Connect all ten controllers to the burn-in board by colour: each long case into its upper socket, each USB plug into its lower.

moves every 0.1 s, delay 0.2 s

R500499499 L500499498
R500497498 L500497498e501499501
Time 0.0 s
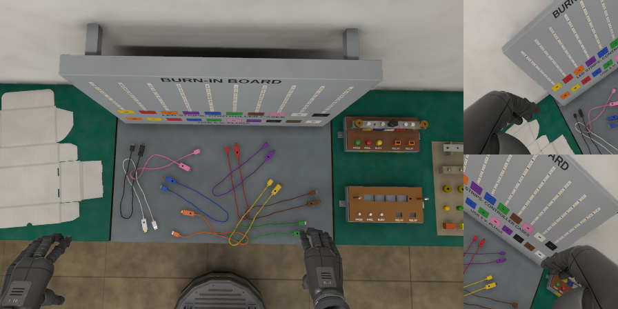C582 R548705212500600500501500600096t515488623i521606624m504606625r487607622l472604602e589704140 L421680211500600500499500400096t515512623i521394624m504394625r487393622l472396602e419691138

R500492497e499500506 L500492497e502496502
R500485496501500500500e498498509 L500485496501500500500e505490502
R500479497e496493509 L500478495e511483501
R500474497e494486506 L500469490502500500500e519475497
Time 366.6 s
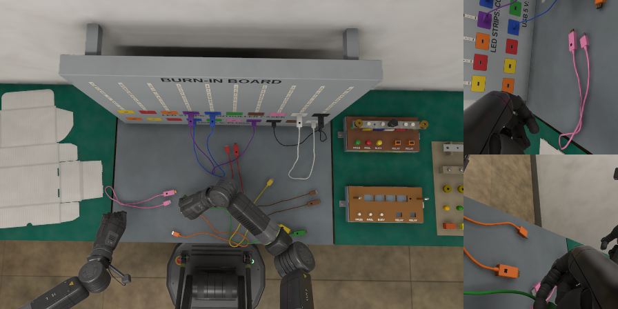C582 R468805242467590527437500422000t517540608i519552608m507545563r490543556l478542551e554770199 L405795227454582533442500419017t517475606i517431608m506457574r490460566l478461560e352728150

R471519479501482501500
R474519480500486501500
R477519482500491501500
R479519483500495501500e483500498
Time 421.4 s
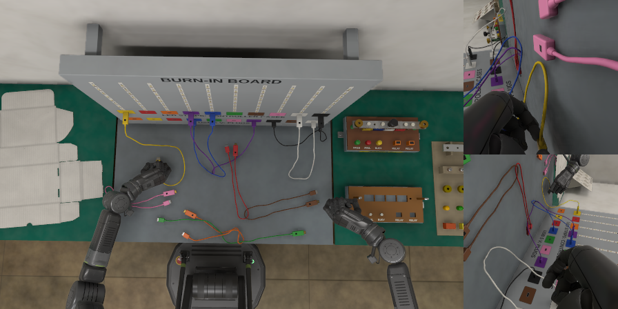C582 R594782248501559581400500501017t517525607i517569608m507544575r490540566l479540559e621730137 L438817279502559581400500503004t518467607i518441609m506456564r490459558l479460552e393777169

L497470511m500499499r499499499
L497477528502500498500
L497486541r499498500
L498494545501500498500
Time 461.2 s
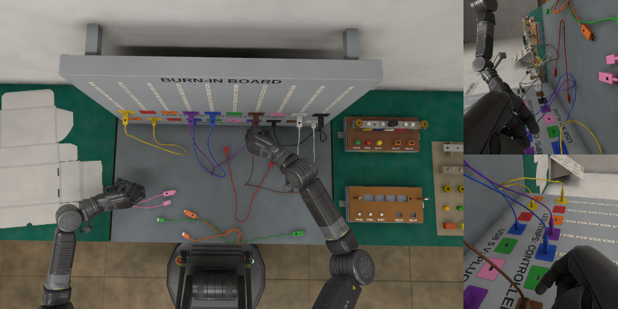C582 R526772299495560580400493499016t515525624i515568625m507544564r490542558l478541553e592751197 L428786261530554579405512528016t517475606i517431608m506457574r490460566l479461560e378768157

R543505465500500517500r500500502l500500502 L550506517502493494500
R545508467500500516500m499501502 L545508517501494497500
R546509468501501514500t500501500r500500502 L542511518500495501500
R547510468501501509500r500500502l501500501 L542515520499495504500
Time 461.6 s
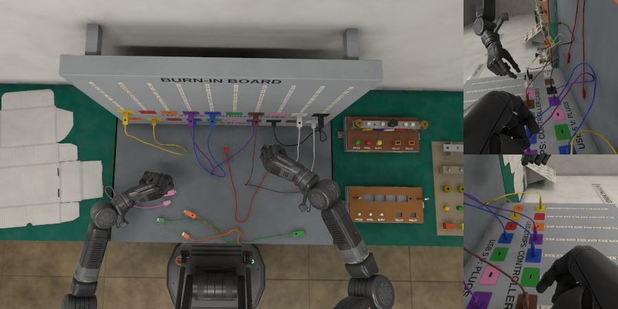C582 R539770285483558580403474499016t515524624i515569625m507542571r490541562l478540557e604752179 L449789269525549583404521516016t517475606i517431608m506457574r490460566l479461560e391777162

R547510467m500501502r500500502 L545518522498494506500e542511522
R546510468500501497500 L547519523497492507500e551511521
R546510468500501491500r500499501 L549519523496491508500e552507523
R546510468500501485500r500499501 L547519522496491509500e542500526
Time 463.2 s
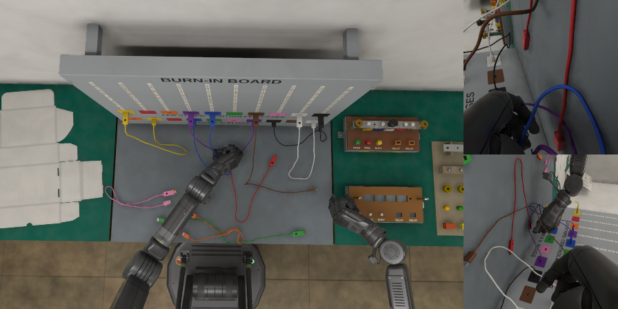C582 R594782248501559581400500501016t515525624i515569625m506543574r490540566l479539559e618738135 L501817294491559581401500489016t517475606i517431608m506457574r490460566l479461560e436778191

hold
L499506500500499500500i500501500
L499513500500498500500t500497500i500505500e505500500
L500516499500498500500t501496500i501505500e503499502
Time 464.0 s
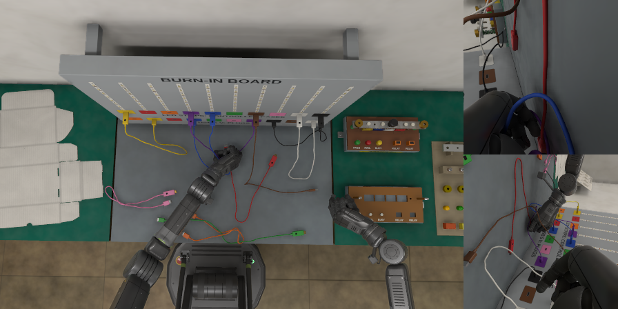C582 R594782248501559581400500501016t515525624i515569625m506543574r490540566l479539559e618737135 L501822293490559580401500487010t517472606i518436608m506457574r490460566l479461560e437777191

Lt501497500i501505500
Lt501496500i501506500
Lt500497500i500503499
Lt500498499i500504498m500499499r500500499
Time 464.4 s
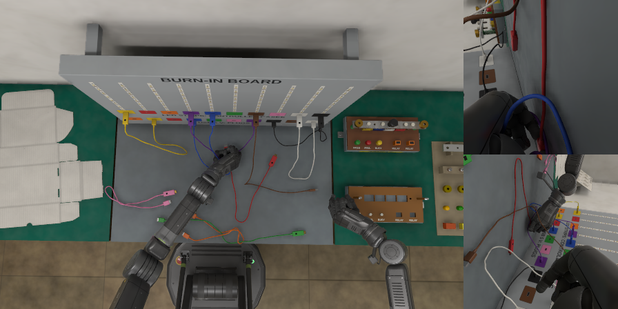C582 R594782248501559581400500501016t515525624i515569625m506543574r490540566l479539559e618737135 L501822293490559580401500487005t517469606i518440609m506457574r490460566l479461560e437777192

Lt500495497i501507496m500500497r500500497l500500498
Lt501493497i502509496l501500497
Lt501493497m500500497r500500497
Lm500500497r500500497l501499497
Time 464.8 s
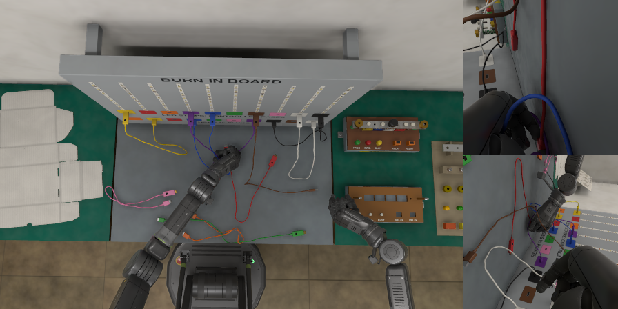C582 R594782248501559581400500501016t515525624i515569625m506543574r490540566l479539559e618737135 L501822293490559580401500487004t517468606i518441608m506457572r490460564l479461558e437777192

L498499499m500500497r500500497
L499495497m500500497r500500497l500500498
L501492492t501493497m500500497r500500497l500500498
L504490487t501495498i501507497m501500497l500500498
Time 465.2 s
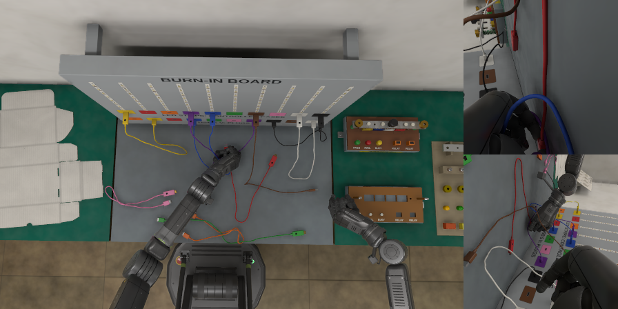C582 R594782248501559581400500501016t515525624i515569625m506543574r490540566l479539559e618737135 L501822293490559580401500487004t517467606i519441609m506457569r490460561l479460555e437777192

L507493482t500497498i500505497m501500497r500499498l500499498e500507487
L509496480m500499498e501507487
L509500480m500499500r499498500l500499500e501506487
L508503482e501505490
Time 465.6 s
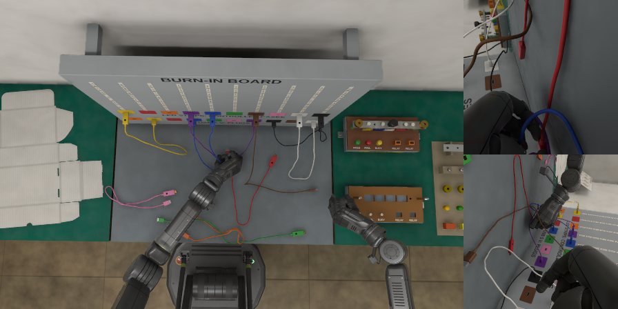C582 R594782248501559581400500501016t515525624i515569625m506543574r490540566l479539559e618737135 L503819288490559580401500487004t518468607i518441609m507457565r490460558l479460553e437779188

L506506487e500503494
L503508494
L500508498
hold
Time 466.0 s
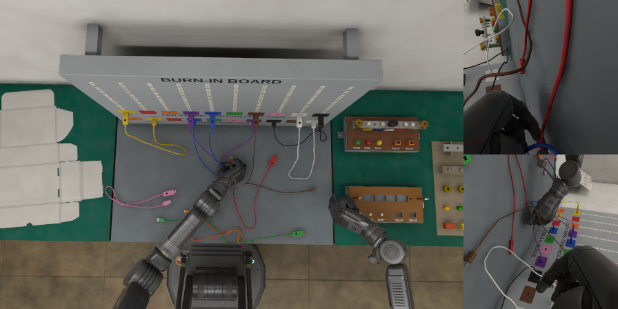C582 R594782248501559581400500501016t515525624i515569625m506543574r490540566l479539559e618737135 L506820282490559580401500487004t518467607i518441609m507456565r490458558l478459553e436781184

hold
Lt500496498i501506497
hold
Li501506498
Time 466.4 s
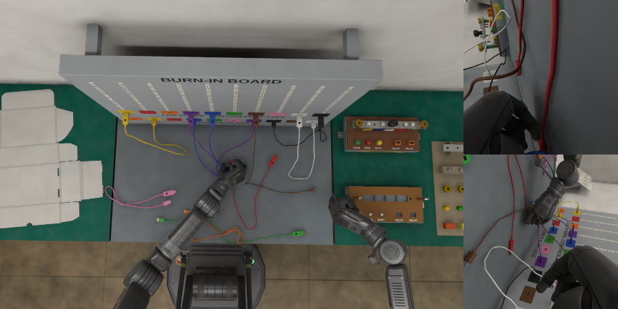C582 R594782248501559581400500501016t515525624i515569625m506543574r490540566l479539559e618737135 L506822281490559580401500487004t517467607i518441609m507456565r490458558l478459553e436781183

Lt501502506i500500505m500500502r500500502l501500501
Lt500515514i497484514m500500506r501502503l501502503
Lt498523516i496470516r500501506l501502504
Lt498524511i498472510m499500506r500501505l501502503
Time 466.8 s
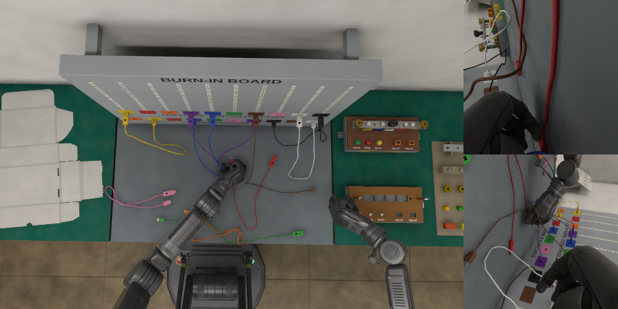C582 R594782247501559581400500501016t515525624i515569625m506543574r490540566l479539559e618737135 L507821281490558581401500488009t516471613i517439615m507456568r490459560l479460554e436781183

Lt501522505i501477503m499501504r500500504l500500502
Lt503516502i502483500l500500502
L498505500t504513500i503486499m500500501
L498504499t505508499i504491499l500500502
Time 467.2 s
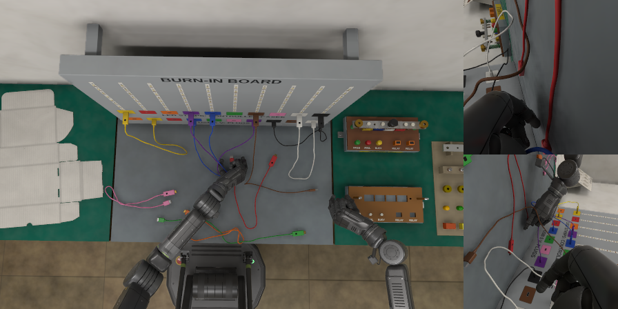C582 R594782247501559581400500501016t515525624i515569625m506543574r490540566l479539559e618737135 L507821281490558581401500487047t512495624i513411625m506457574r490460565l479461558e436781183

L499502499t504499501i503502501
L499501498t503490501i502511502m500500498r500500498l500499499
L499500496t503484501i502517501m500500497r500500497l501500497
L499500496i502515501m500500497l501500497
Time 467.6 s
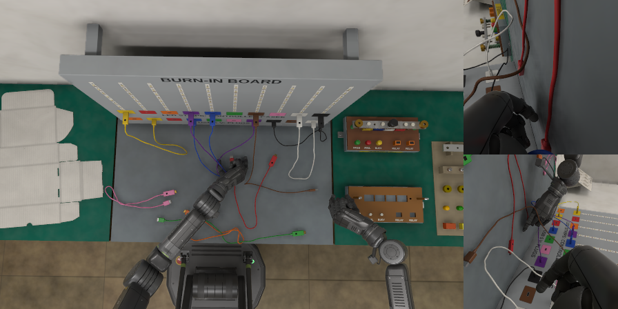C582 R594782247501559581400500501016t515525624i515569625m506543574r490540566l479539559e618737135 L507821281490558581401500487057t512502624i513404625m506456574r490460566l479461560e436782183

L498499496t503490500i502511500m500500497r500500497l501499497
L498498495t502494500m500500497r500500497l501500497
L499497495t502500500i501501500m500500497r500500497l500500498
L499497495t501504500i500497500m500500497r500500497l500500498
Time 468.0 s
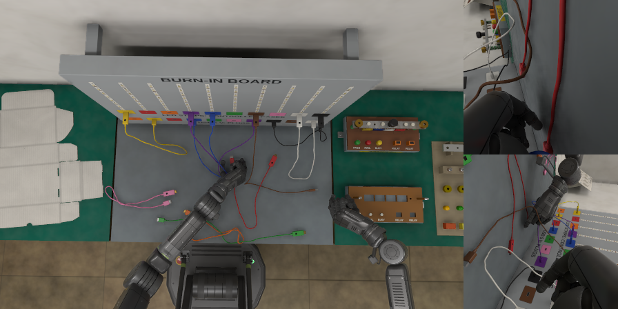C582 R594782247501559581400500501016t515525624i515569625m506543574r490540566l479539559e618737135 L507820280490558580401500487034t514487625i515419626m506456570r490460562l479460556e436782182

L500496496t500512499i499489499m500500506r500500503l500500503
L500496496t500512499i500491499m500500506
L500496497t500510499m500500506
L499497498t500506499r500500502l500500502
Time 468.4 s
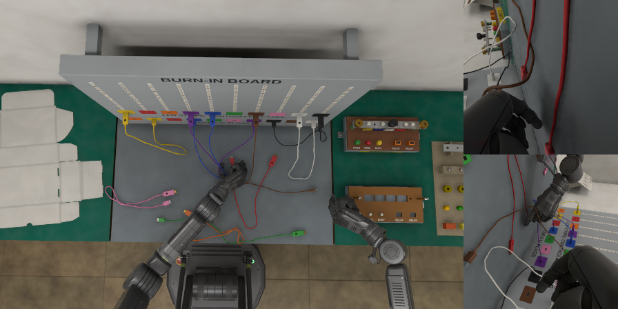C582 R594782248501559581400500501016t515525624i515569625m506543574r490540566l479539559e618737135 L507819278490559580401500487043t515493625i515413626m506457571r491460561l479461556e436783180

L499498499r500500502l500500502
hold
Lt501500500r499500502
Ll500500501
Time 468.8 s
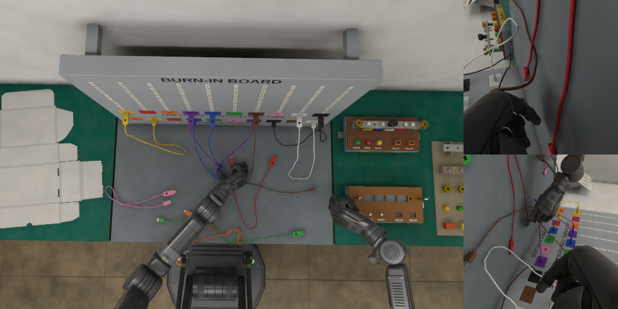C582 R594782248501559581400500501016t515525624i515569625m506543574r490540566l479539559e618737135 L507818277490559580401500487052t515501624i515410625m506457575r491460565l479461559e436783180

Lt501499500r500500501
L499497498499500499500t501498501
L500492495496500499500t500498501
L499486494492500499500t500498501
L499480495488501499500
L498477498484502498500t500499500
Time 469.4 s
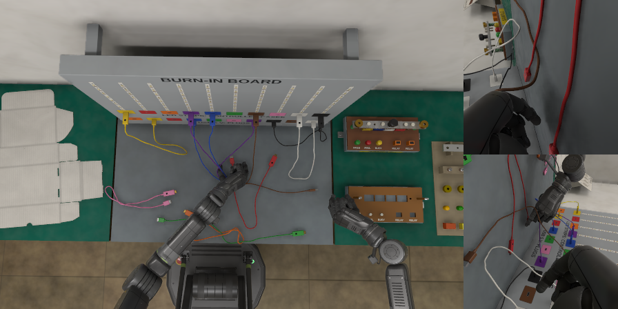C582 R594782248501559581400500501016t515525624i515569625m506543574r490540566l479539559e618737135 L507818276490560579401500487050t515498624i515410625m506457575r490460566l479461560e435783180

L497475501481503498500e489483533
L495474504480502498500e489479538
L494475507482502498500e493478536
L495479507485501498500
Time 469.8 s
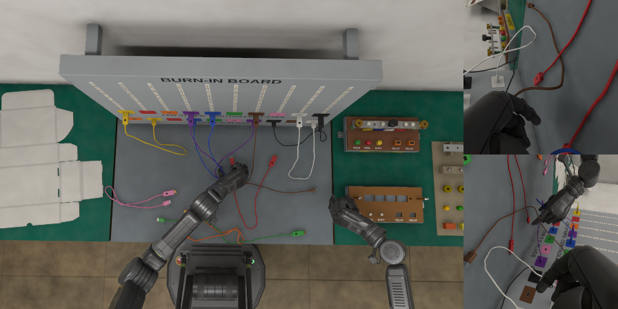C582 R594782247501559581400500501016t515525624i515569625m506543574r490540566l479539559e618737135 L507810274493575566401500490048t515497625i515410625m506457575r490460566l479461560e432780187

L496482506489501499500
L497486504493501499500
hold
L499498500499500500500
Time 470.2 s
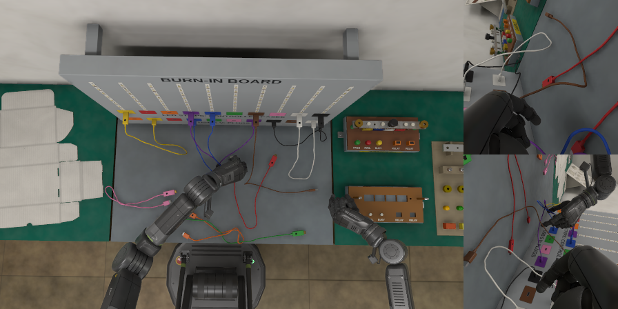C582 R594782248501559581400500501016t515525624i515569625m506543574r490540566l479539559e618737135 L505802276496587549400500491048t515497625i515410625m506457575r490460566l479461560e430773198

hold
hold
L499494496t500499499i500502496e495498503
L499489492t500495493i500505492e489496505
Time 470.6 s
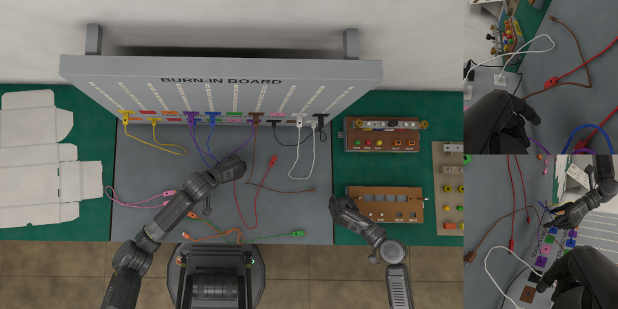C582 R594782248501559581400500501016t515525624i515569625m506543574r490540566l479539559e618737135 L505800276496588547400500492048t515497625i515410625m506457575r490460566l479461560e430771200

L500485487503500500500t500495492e488498502
L501486484505500500500t499497493
L505489481509500500500t500499500i500503498m500500499
L507493481512500501500t501500499i500500499
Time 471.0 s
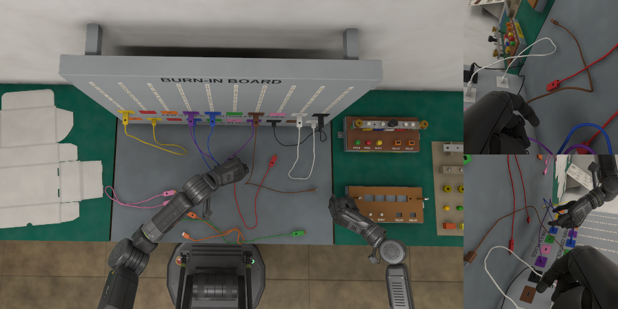C582 R594782248501559581400500501016t515525624i515569625m506543574r490540566l479539559e618737135 L505797274496588548400500492041t516492619i515415618m506457575r490460566l479461560e427771201

L509496482513500501500t499499498
L509498484510500501500t499500497
L506500490506500500500t499500499m500500501
hold
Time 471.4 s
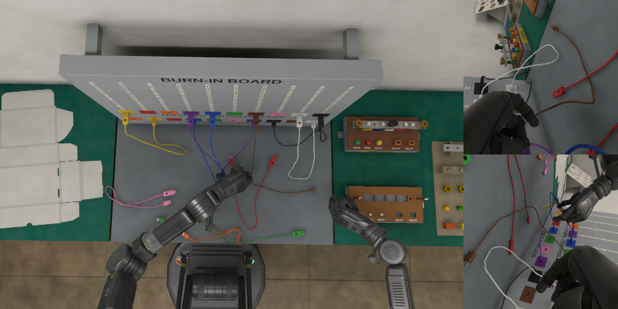C582 R594782248501559581400500501016t515525624i515569625m506543574r490540566l479539559e618737135 L508794267495580560400500492040t516491617i515416616m506457574r490460566l479461560e425775195

L499499500
hold
hold
hold
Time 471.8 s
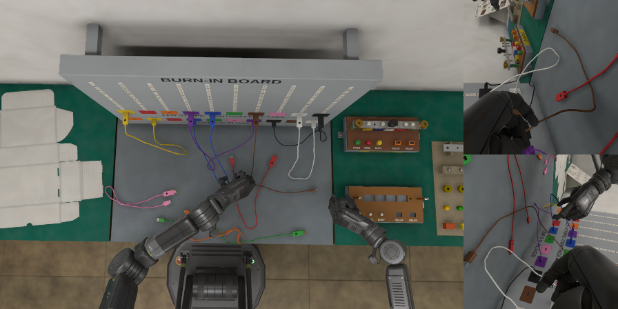C582 R594782248501559581400500501016t515525624i515569625m506543574r490540566l479539559e618737135 L509794265495577564400501492040t515491616i515415616m506457575r490460566l479461560e426776193

L496500500496500500500t500502503i500497505
L493500500492500500500t500505508i500495509
L491498501489500500500t497506508
L490496501488501499500t501505505i500495504
L490493501488500499500t503503502i500497501
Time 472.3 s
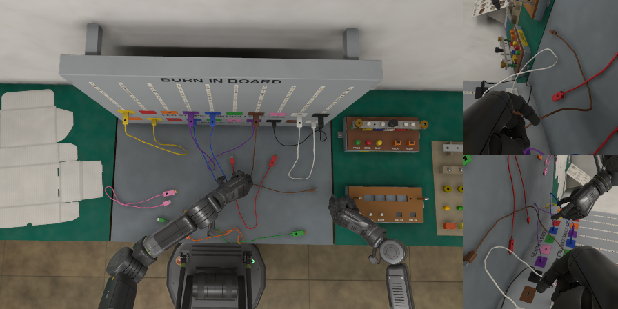C582 R594782248501559581400500501016t515525624i515569625m506543574r490540566l479539559e618737135 L508794265495582557400500492048t514496623i515410624m506457575r490460566l479461560e425775195

L491491501489500499500t504502500e495489515
L494488500491500499500t501502500e495487516
L496486500494500500500t498501500e495487516
L499486500496500500500
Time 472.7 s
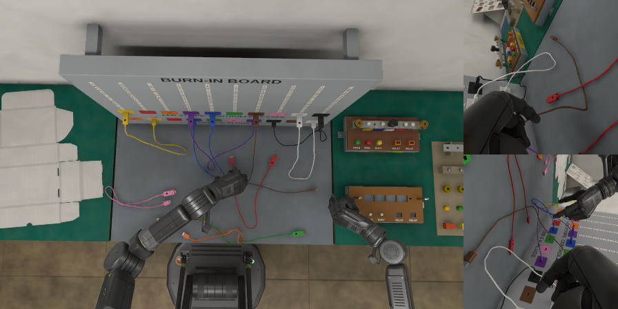C582 R594782248501559581400500501016t515525624i515569625m506543574r490540566l479539559e618737135 L505792264496589546400500492052t517499625i515407626m506457575r490460566l479461560e424772198

L500488500
hold
hold
hold
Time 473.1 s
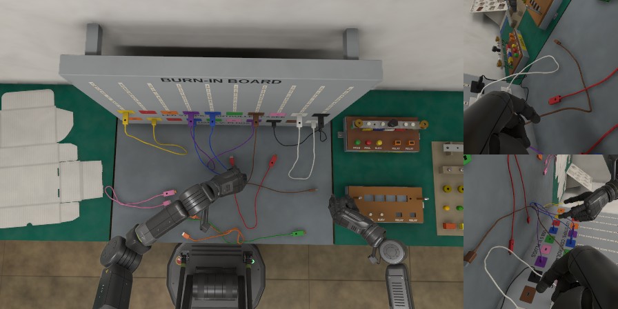C582 R594782248501559581400500501016t515525624i515569625m506543574r490540566l479539559e618738135 L505787264496591542400500492053t515500625i515407626m506457575r490460566l479461560e423768203

L504504492t500499500i500502500
L510509484498499499500t500495498i500508492
L517516475497499499500t500491492i500511486
L520519470495499499500t500489485i501511484
L524523465494499500500t501490485i501510490
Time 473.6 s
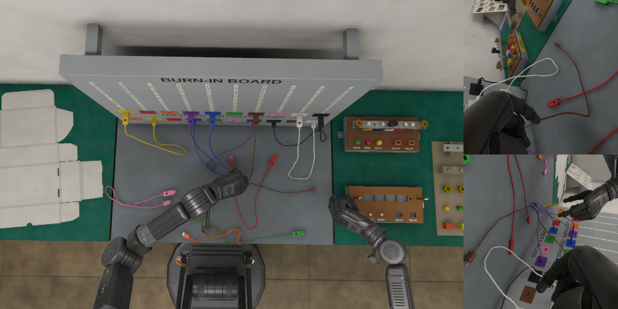C582 R594782248501559581400500501016t515525624i515569625m506543574r490540566l479539559e618737135 L507789260497591540400500492046t515496624i515414621m506457575r490460566l479461560e424771201

L527524462493498500500t501490489i501511495
L528526460492498499500t501490496i500505499
L527526461492498499500t500496498i500503499m500500499r500500499l500500499
L524526465492498499500i500502500r499500500l501500500
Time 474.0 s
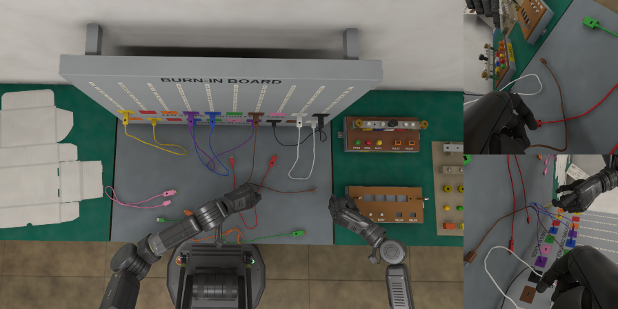C582 R594782248501559581400500501016t515525624i515569625m506543574r490540566l479539559e618737135 L516797248496594534400500490027t516484608i516426608m506457575r490460566l479461560e429775196

L520526470494498499500t500499500
L514525478496499499500t501498500
L510525484497500499500t501496500m500500501
L505523492t500498499i500503499m501500500r500500499
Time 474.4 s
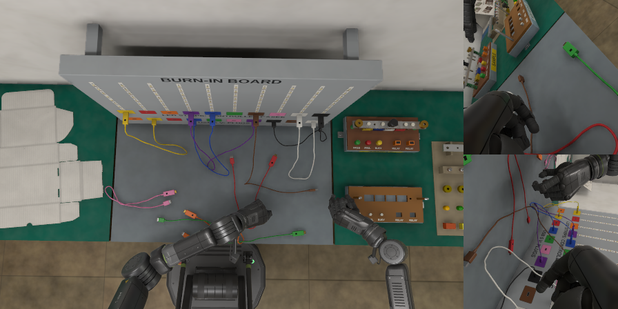C582 R594782247501559581400500501016t515525624i515569625m506543574r490540566l479539559e618737135 L526808234497597524401500487021t516479606i517430608m506457574r490460566l479461560e436779188

L501519497t500499500i500501500m500500501r501500500
L499511500499500500500t500499500i500502500m500500499
L499504500i500499500m499500500
Li500499500
